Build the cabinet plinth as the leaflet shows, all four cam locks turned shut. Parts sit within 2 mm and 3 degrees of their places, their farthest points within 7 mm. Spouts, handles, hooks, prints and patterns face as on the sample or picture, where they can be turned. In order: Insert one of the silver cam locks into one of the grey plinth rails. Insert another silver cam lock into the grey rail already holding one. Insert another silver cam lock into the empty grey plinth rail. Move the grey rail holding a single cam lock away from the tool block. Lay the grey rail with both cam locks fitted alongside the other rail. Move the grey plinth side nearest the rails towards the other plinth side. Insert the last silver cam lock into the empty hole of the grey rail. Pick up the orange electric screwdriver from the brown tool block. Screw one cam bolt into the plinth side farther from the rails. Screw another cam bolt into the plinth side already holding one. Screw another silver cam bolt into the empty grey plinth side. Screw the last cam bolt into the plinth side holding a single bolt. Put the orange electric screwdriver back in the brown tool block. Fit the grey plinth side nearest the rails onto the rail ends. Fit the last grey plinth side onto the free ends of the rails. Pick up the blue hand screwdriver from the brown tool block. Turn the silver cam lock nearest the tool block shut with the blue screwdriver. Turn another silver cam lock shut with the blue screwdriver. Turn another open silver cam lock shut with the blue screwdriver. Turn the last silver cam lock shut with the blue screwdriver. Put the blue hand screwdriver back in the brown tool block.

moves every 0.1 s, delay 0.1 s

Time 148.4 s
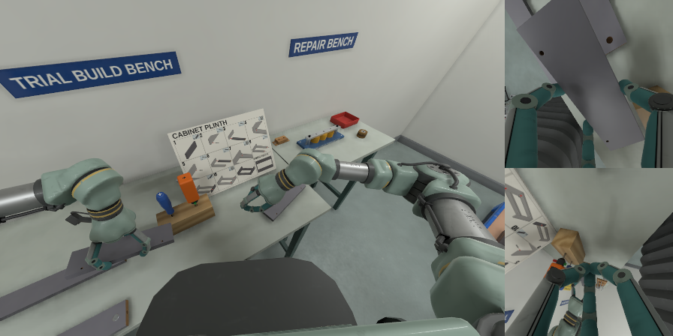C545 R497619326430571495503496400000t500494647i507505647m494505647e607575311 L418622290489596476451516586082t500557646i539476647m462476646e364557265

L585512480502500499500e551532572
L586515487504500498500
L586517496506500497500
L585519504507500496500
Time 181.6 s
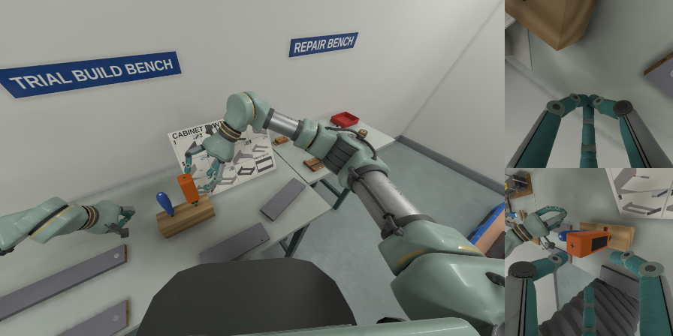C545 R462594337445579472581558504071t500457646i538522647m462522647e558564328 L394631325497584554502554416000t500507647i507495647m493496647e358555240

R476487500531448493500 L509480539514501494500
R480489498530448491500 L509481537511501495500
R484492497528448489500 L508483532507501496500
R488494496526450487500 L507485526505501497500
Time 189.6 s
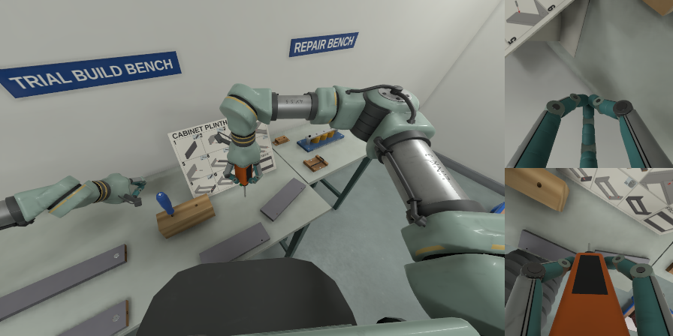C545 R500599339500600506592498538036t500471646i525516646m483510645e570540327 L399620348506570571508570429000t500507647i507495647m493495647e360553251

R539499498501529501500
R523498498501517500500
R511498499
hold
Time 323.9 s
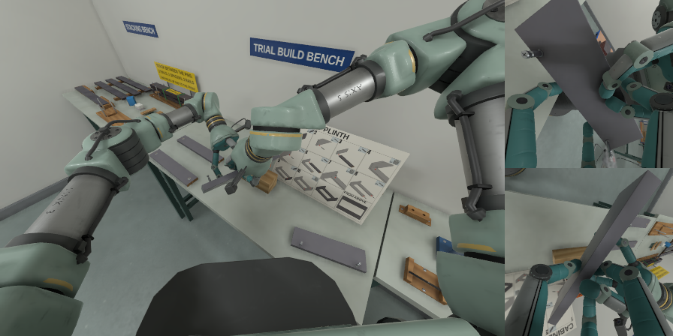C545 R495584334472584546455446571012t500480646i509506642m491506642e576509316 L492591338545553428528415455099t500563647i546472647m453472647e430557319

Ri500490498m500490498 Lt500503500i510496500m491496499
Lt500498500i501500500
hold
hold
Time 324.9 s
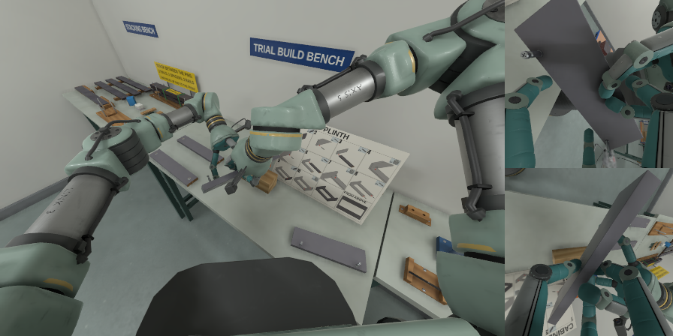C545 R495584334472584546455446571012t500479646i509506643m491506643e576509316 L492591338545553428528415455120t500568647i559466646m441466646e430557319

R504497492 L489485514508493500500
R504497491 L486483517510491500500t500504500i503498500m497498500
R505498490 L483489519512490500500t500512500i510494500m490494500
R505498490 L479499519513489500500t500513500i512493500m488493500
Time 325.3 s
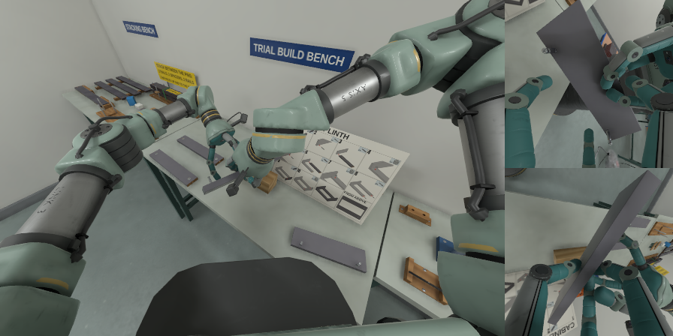C545 R496584332472584546455446571012t500479646i509506643m491506643e577509315 L490588342549558434531418451121t500569647i559466647m441466646e427554318

R505499491499499500500 L475519519514487500500
R506501492499499501500 L469536518515485501500t500504500m497498500
R508505493498497501500t500514494i491494494m509494494 L465550518516484501500
R511509494497496502500 L462556518515483502500
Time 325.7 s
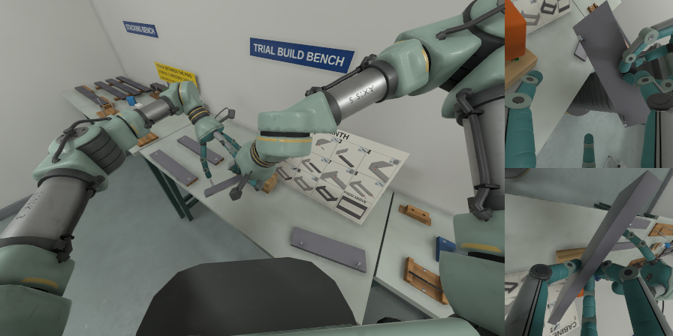C545 R498584329471584545455447571012t500479646i509506643m491506643e579509315 L481594350557568454540428444142t500582647i571459646m429459646e413559313

R514514496496494503500 L460560517513483504500
R517518497495493503500 L460561517510484508500
R521523498495491502500t500514494i494492496m506493496 L461561517507485513500
R524526498496491501500 L462560517503486517500
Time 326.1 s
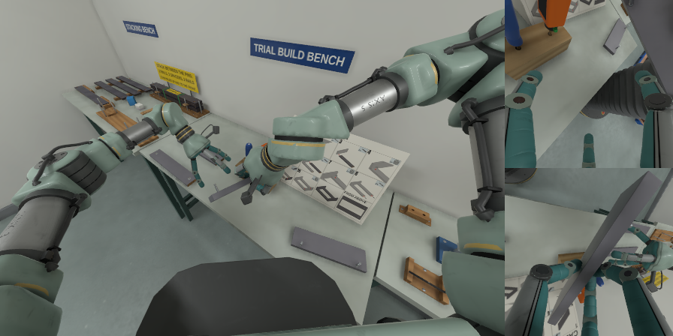C545 R501588328467585540452448571010t500480646i507507642m493507642e586514315 L470611356560575472552437442142t500582647i571459646m429459646e404567308

R523526497497491500500 L465556516500487521500
R521524497498492499500 L469550515497489522500
R517520496499493499500i495492495m505492495 L476539511497491520500
R513515497499495499500 L482528508497494516500
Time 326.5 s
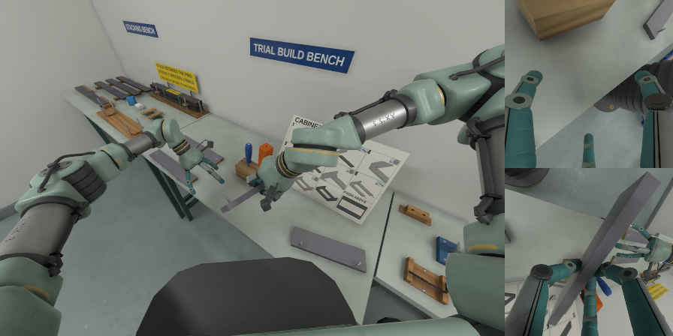C545 R508597328463587533446451568010t500480646i507507642m493507642e596522314 L458630362548586481571450451142t500582647i571459646m429459646e404571307

R508509497 L490516503498496511500
L495507501
R502500498500499499500
hold
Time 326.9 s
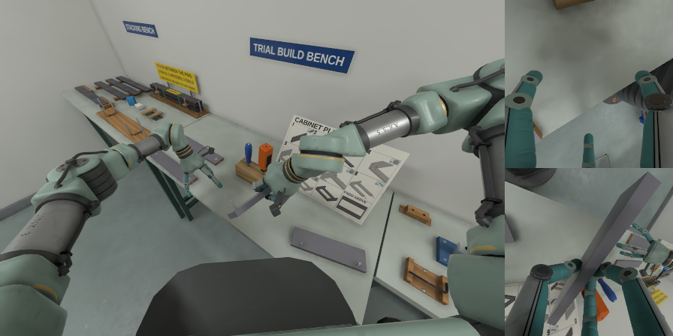C545 R511601327462587531442452566010t500480646i507507642m493507642e599525314 L453638364535591481580460456142t500582647i571459646m429459646e409571310

Rt500514493i496491495m504491495 L500498498
hold
B501502500
B505506498
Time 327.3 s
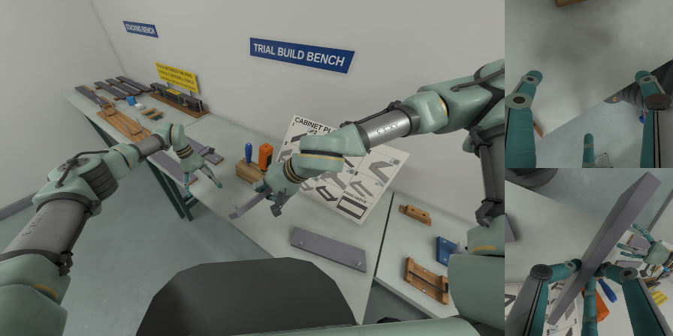C545 R512601327462588530442452566010t500480646i507507642m493507642e599525314 L453638364535592481581460457142t500582647i571459646m429459646e409571310

B510513496
B516520494
B521528493
B526534491
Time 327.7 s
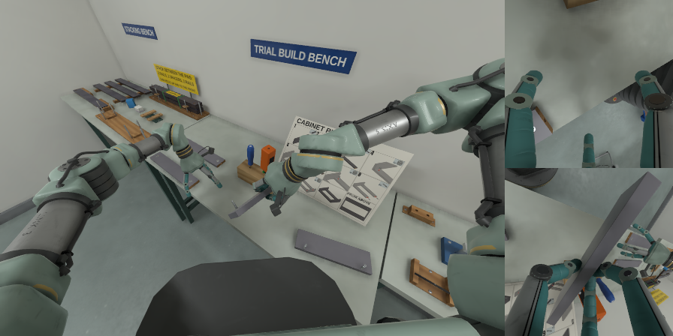C545 R511601328462587531442452566010t500480646i507507642m493507642e599525314 L452638365535592481581460457142t500582647i571459646m429459646e409571310

Rt500515493i497490496m503491497 B531540490
B535544488
B538548487
B540552486
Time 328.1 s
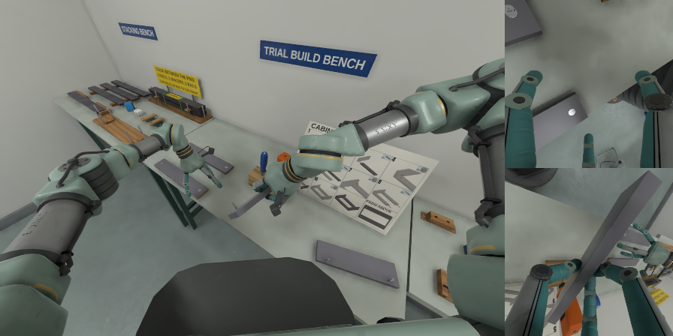C545 R511601328463588530442452566010t500480646i507507642m493506642e601525313 L452638365535592481581460457142t500582647i571459646m429459646e411571308

B543555486
B544556485
B545557485
B545558485
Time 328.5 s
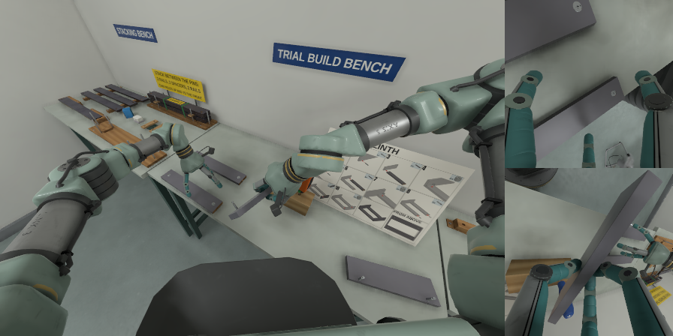C545 R512601328463588530442452566010t500480646i507506642m493506642e602525312 L453638365535592481581460457142t500582647i571459646m429459646e412571307

B545557485
B543554485
B540551486
B537548487
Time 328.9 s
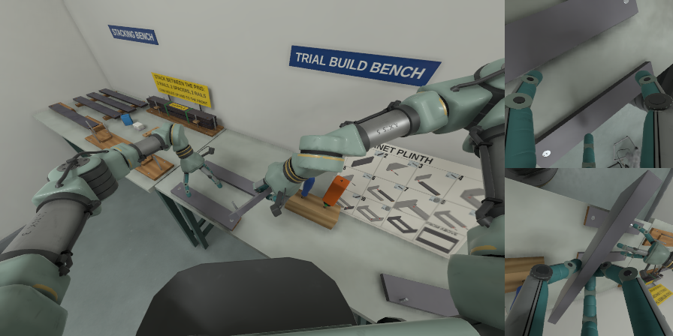C545 R512601327463588530441452566010t500480646i507506642m493506642e602525312 L453639364535591481581460457142t500582647i571459646m429459646e412571307

B534544488
B531539489
B526534491
Ri498490496m502491496 B521527493
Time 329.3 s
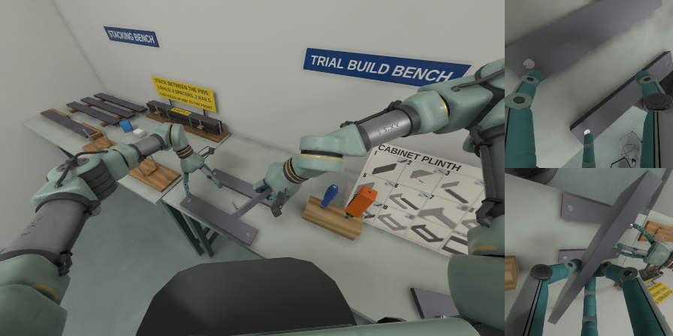C545 R512601327463588530441452566010t500480646i507506642m493506642e600525313 L453639364535591481581460457142t500582647i571459646m429459646e410571309

B516520495
B511513496
Rt500514493i493494495m507494495 B505507498
hold
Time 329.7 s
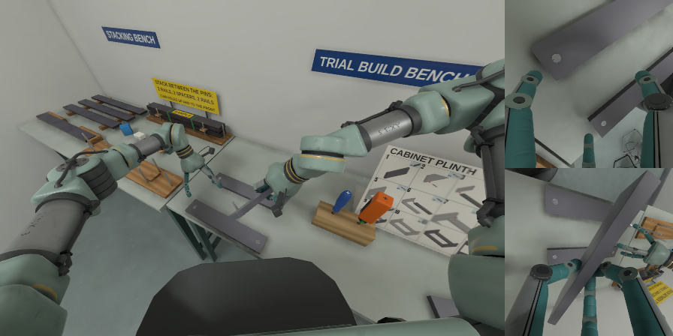C545 R512601327463588530441452566010t500480646i507506642m493506642e601525312 L453639364535591480581460457142t500582647i571459646m429459646e410571308

hold
hold
R499499500
hold
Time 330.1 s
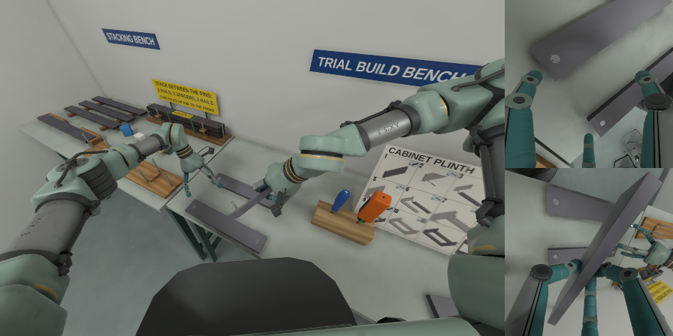C545 R511601327462588530442452566010t500480646i507507642m493507642e599525314 L452638365535592481581460456142t500582647i571459646m429459646e408571310

hold
hold
hold
hold
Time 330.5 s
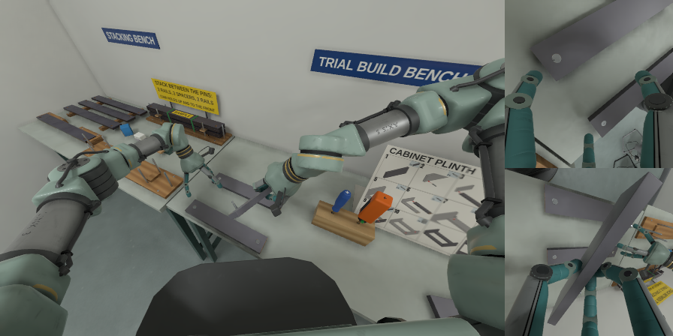C545 R512601327463588530442452566010t500480646i507507642m493507642e599525313 L453638364535592481581460457142t500582647i571459646m429459646e409571310

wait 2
Rt500513494i494492495m506492495
hold
R502501498500499500500
R507507495500498499500 L499498496
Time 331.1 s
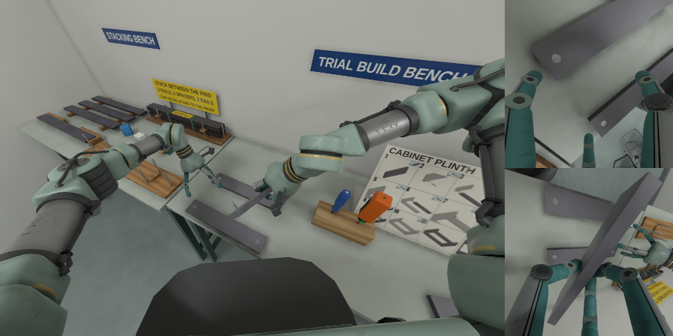C545 R512601327462588530441452566010t500480646i507507642m493507642e599525313 L453638364535592481581460457142t500582647i571459646m429459646e409571310

R513517493499495496500 L497498496
R522531492498491492500 L495498496501499500500
R528545491495487487500 L495499496
R533556491492484481500 L494499497
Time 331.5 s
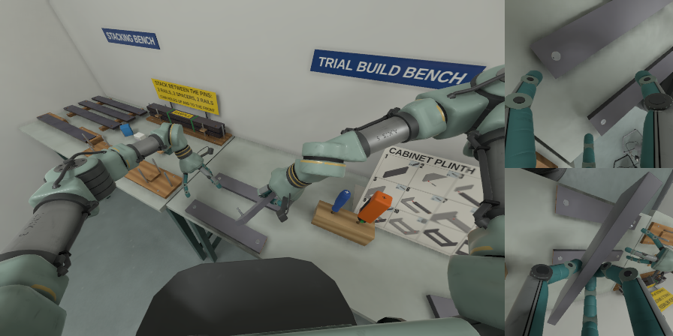C545 R517610326466591526433458561010t500480646i507507642m493507642e601528314 L451638364535592481581460457142t500582647i571459646m429459646e407571309

R534561490489483477500 L495499498
R530560489486484474500 L496499499
R524552490486486475500
R517539491487490479500
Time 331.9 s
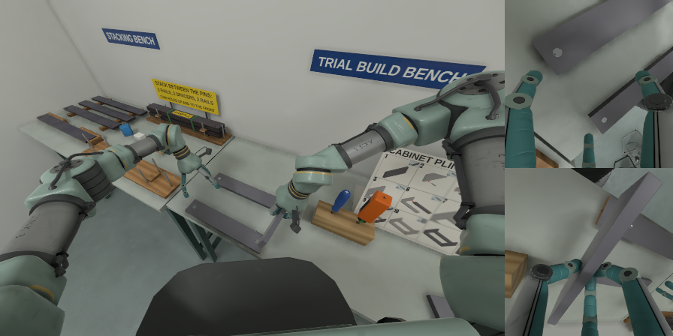C545 R528630322488599508416486552010t500480646i507507642m493507642e592532319 L450638364535592482581460457142t500582647i571459646m429459646e406571308

R511525493491493485500
R506512495495497491500
R503504497
hold
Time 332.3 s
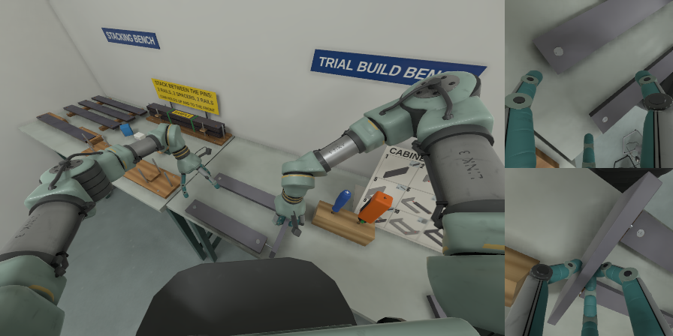C545 R531636321501600500412501547010t500480646i507507642m493507642e585533322 L450638364535592482581460457142t500582647i571459646m429459646e406571308

hold
hold
hold
Ri495491495
hold
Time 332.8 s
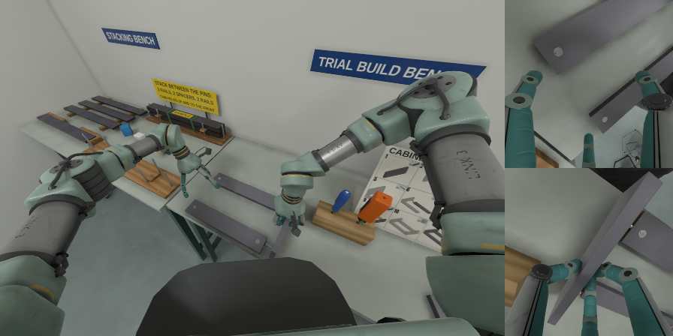C545 R531636321502600500412502547010t500480646i507507642m493507642e585533322 L450638364535592482581460457142t500582647i571459646m429459646e406571308

hold
Ri494493495m506493495
hold
L500498499
R501499499
L501498499
L501498499
hold
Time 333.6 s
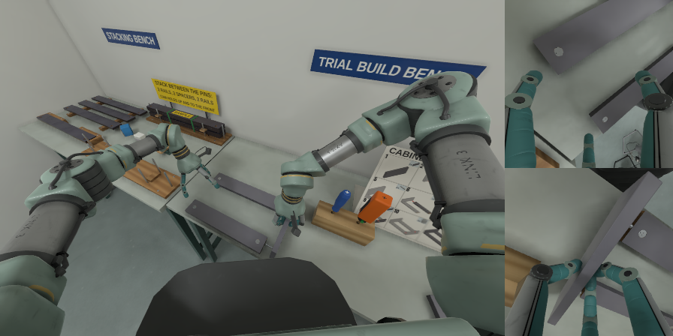C545 R531637321502600500412502547010t500480646i507507642m493507642e585533322 L450638364535592482581460457142t500582647i571459646m429459646e407571308

R500498499
hold
R500500499499499499500 L501500498
R500504498499499498500 L501505497
R499507497499499497500 L502511497
R499509497499499497500 L503516496
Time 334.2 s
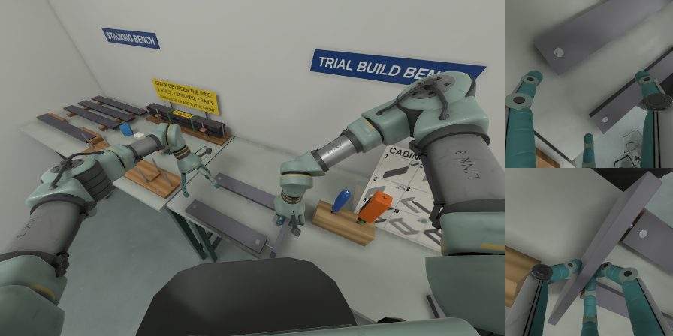C545 R531637321503600500412502547010t500480646i507507642m493507642e584533323 L450639364535592482581460457142t500582647i571459646m429459646e407571309

R498507498499500497500 L504517496
R498505500 L505514495
R497503500 L506509495500500500500
R497502500 L507505495
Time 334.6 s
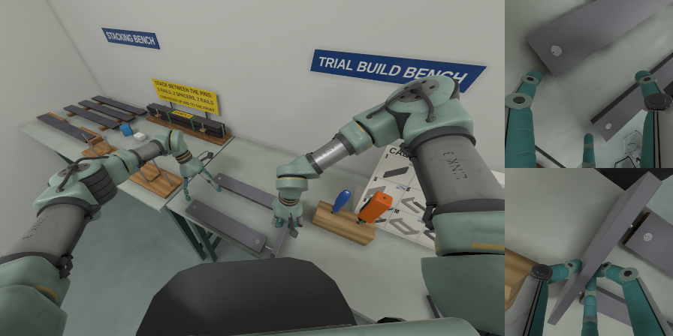C545 R531640321506600498412506546010t500480646i507507642m493507642e581535324 L451644363535592481581460457142t500582647i571459646m429459646e408574308

L507502495
hold
hold
L501498498
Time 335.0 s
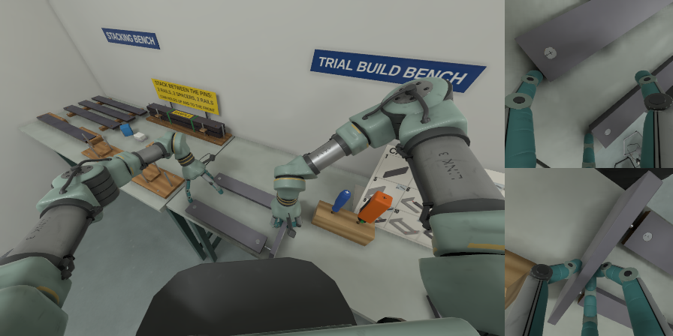C545 R530641321506600498412506546010t500480646i507507642m493507642e580536324 L453646362535592481581460457142t500582647i571459646m429459646e408575308

hold
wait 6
R499499500
R497499501
R496499501
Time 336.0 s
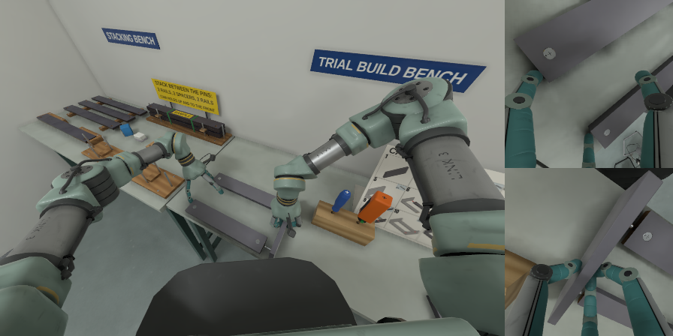C545 R530641321506600498412506546010t500480646i507507642m493507642e580536324 L453646362535592481581460457142t500582647i571459646m429459646e408575308

R495499501
R495499501
R495499502
R494499502
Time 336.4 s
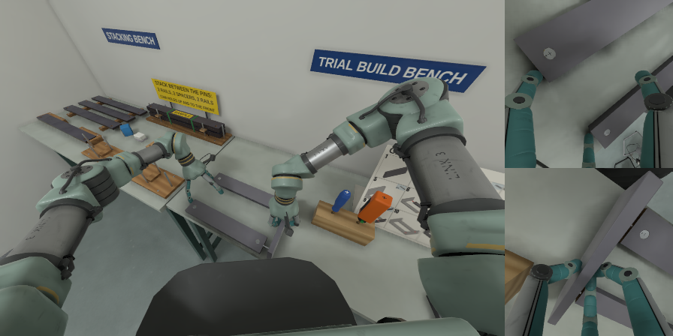C545 R528641322506600498412506546010t500480646i507507642m493507642e578536325 L453646362535592481581460457142t500582647i571459646m429459646e408575308

R493499503
R492499503
R492499503
R492499503
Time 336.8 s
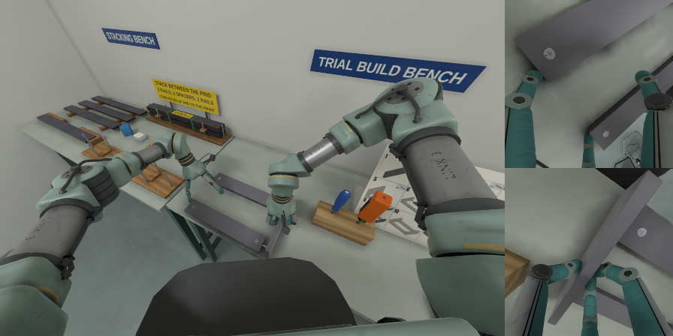C545 R526641323506600498412506546010t500480646i506507642m493507642e576536325 L453646362535592481581460457142t500582647i571459646m429458646e408575308

R492499503
R492499503 Lm500501501
R492499503
R492499503
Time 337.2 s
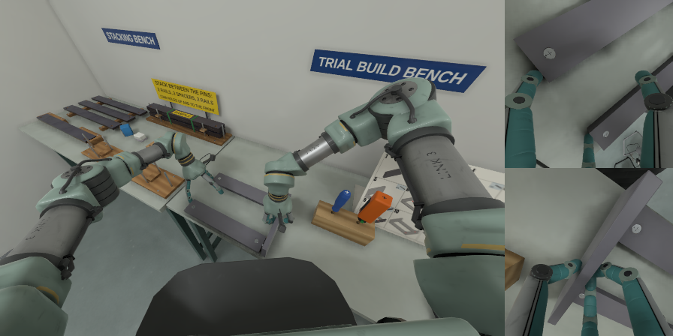C545 R523641325506600498412506546010t500480646i506507642m493507642e574537326 L453646362535592481581460457142t500582647i571459646m428458646e408575308

R493499503
R495499502
Lm501502500
hold
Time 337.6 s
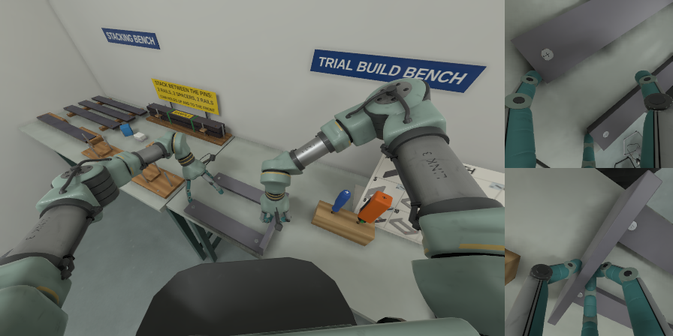C545 R522641326506600498412507547010t500480646i507507642m493507642e572537326 L453646362535592481581460457142t500582647i572458646m428458647e408575308

Li499502501
Lm501503501
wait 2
L499499499i499503501m502503501
L497499500m502504501
L495499501
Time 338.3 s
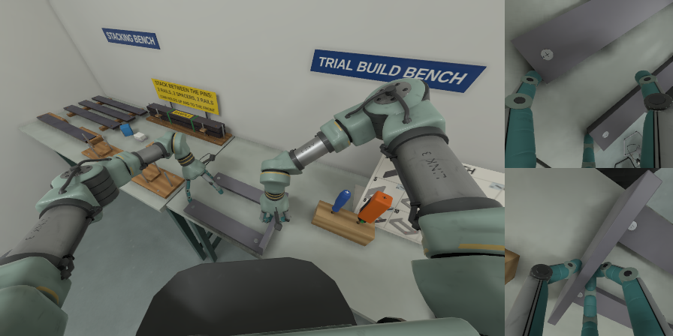C545 R521641326506600498412506546010t500480646i507507642m493507642e572537326 L453646362535592482581460457142t500582647i572458646m428458646e408575308

Rt500511496i495495497m504495497 L494498502i498502501
Rt500504499i498498499m502498499 Li499500500m501501501
Rt500499500i501500500m499500500 L497498500m500499500
R500499499t500498500i502501500m498501500 Lm499498500
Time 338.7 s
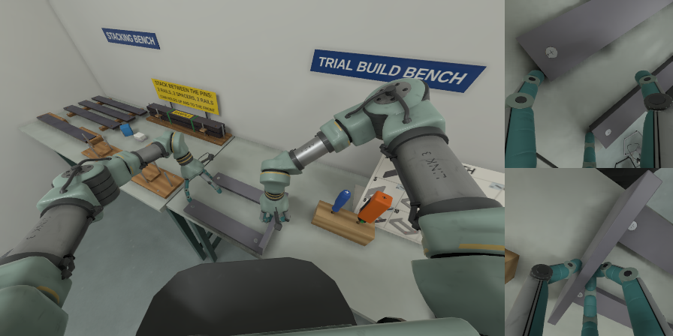C545 R521641326506600498412506546011t500479646i507507642m493507642e572537326 L451646364536592481581460457142t500582647i570460647m430461647e409575309

Rt500497499i503502500m497502500
Rt500496499i504502500m496502500 Li501499500
Rt500489500i514507503m486507503
Rt500491501i516507504m485507504
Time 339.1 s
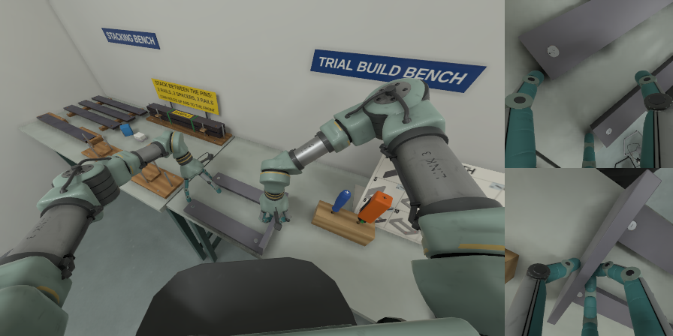C545 R521641326506600498412506546017t500476646i509509642m490509642e572537326 L451646364536592481581460457142t500582647i570460647m429460647e409575308

Rt500495501i514506504m486506504
Ri509503502m491503502
Rm495501501
Ri503501501
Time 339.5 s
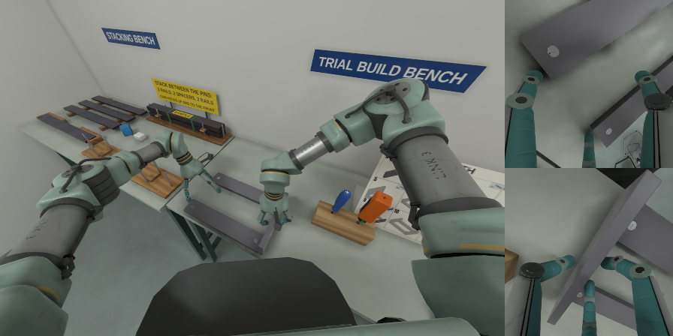C545 R521641326506600498412506546044t500468647i525515646m475515646e572537326 L451646363536592481581460457142t500582647i571459647m429460647e409575308

hold
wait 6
R501493499 L498491500
R501487499 L496483501
R500481499 L493474502
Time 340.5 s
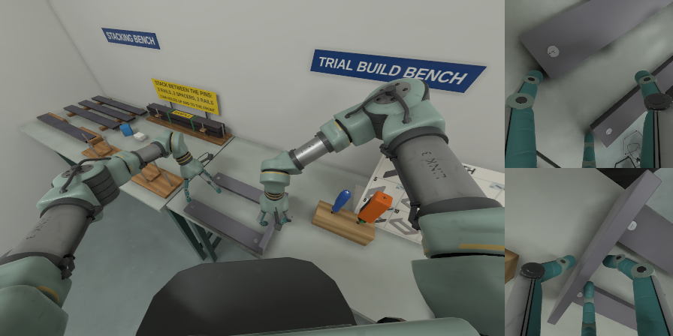C545 R521640326506600498412506546047t500468647i527516647m473516646e572537326 L451646363536592481581460457142t500582647i571459647m429460647e409575308

R500478498t500496500i503501500m496502501 L492469500499499498500t500496500i496502500m504502500
R500477498t500488500i511506500m489507501 L492464494499497493500t500488500i489506500m510505500
R501476497501500500500t500480500i518510500m482510500 L492459485498495486500
R501476495t500475500i523513500m477513500 L491451473497492481500t500490499i492505499m509505499
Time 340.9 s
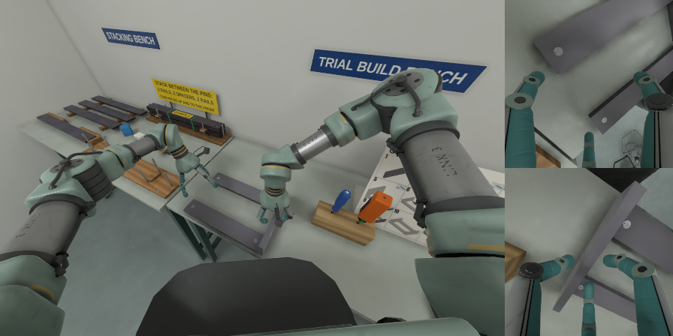C545 R521634326506600498412506546060t500461647i533519647m468519647e573531325 L448636364539590481580457459132t500574647i564463648m436463648e403569307

R502478491502501499500t500474500i523513500m476513500 L491443464496490478500t500493499i492505499m508505499
R504481484504503496500i516509499 L489437457495488481500t500494500i491505500m509505500
R507484476506506494500i509505499 L489434455495487485500t500495500i490505500m510506500
R510487472507507492500m497502499 L490436457494487491500t500494500i490506500m510506500
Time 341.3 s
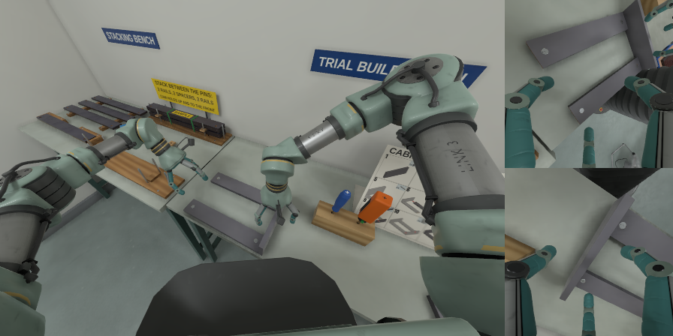C545 R522628324507600500412506547112t500435647i555532647m444532648e574526323 L446620355558580483573440468113t500566646i555468647m445468647e390568297

R511490472508508492500 L493442461494487495500t500493500i490506500m510506500
R512492477507508492500 L498453471495488499500t500492500i490506500m510506500
R511494482506507493500 L503465480496489501500t500492500i490506500m510506500
R509496489504505495500 L504478489497492502500t500492500i490506500m510506500
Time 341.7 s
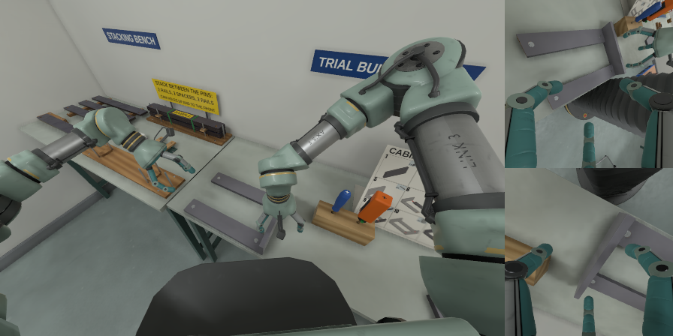C545 R526624315517598508418510556119t500432647i558534647m441534647e568521323 L443600342566574489573433483087t500557647i543476647m457476647e376563284

Lt500492500i490506500m511506500
Lt500492500i490505500m510505500
Lt500488500i495503500m505502500
Lt500488500i496502500m504502500
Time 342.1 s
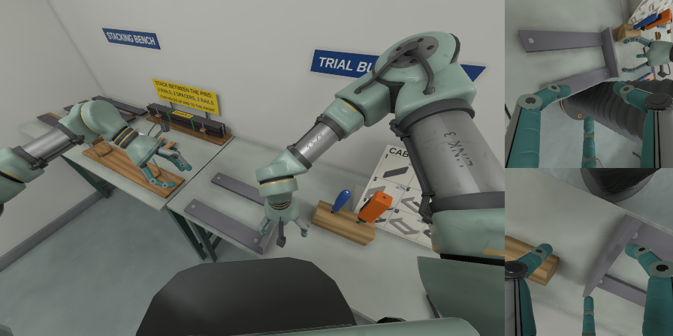C545 R527623314521597510420511559119t500432647i558534647m441534647e566520323 L444596341565575491574434489063t500547647i531482647m469482647e375561283

Lt500488500
Lt500497499i493504498m507505498
Lt500487496i480512492m520512492
L502499499t500496499i495503498m505503498
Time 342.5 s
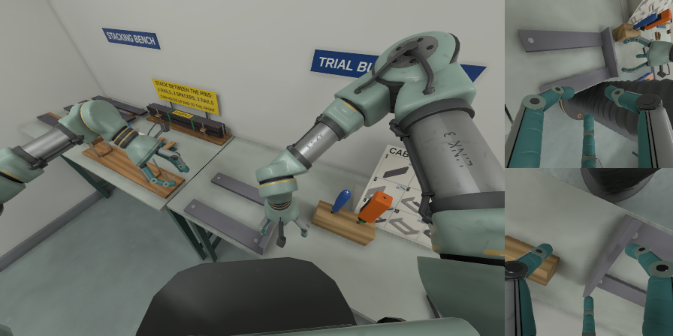C545 R527623313521597510420511559119t500432647i558534647m441534647e566520323 L444596341565575491574434489051t500535646i528484647m472484647e375561283

R502500499 Lt500487497i489507495m511506495
Lt500504502i512493504m488493504
L502499499
hold
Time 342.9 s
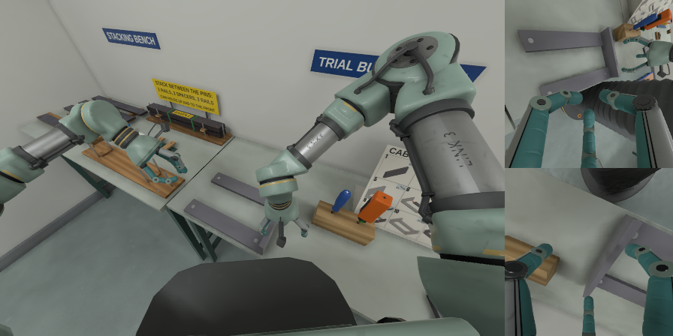C545 R527623313521597510420511559119t500432647i558534647m441534647e566520323 L444596341565575491574434489028t500526644i517490643m483490642e375562283

Lt500503501
hold
B499498497
B494491486
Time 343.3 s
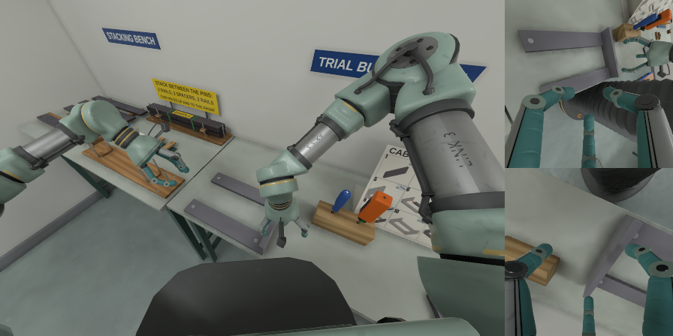C545 R527624313521597510420511559119t500432647i558534647m441534647e567521323 L444597341565575491574434489050t500533646i529484646m472484646e375562283

B488480471
B481470456
B475461444
B470455434
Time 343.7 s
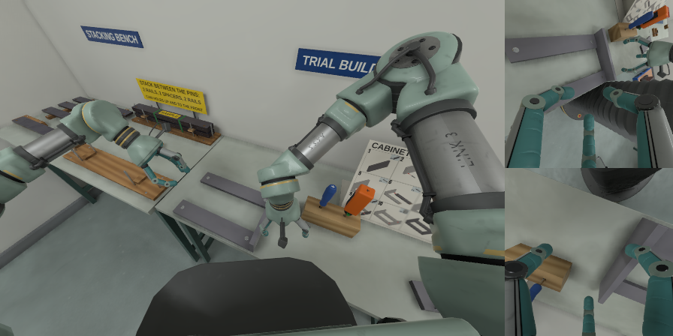C545 R529623313521597510420511559119t500432647i558534647m441534647e575520319 L446597340566575490574434489050t500533646i529484646m471484646e382561284

B467451428
B466450425
B467451426
B469454430
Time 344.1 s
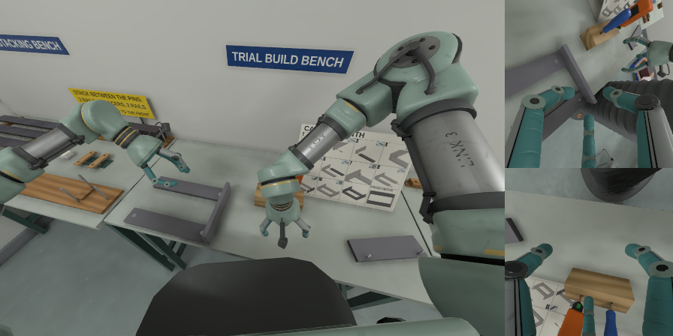C545 R527624313520597510420511559119t500432647i558534647m441534647e565520322 L444596340565575491575434489050t500533646i529484646m471484646e374561282

B472459438
B477466448
B483474461
B490484476
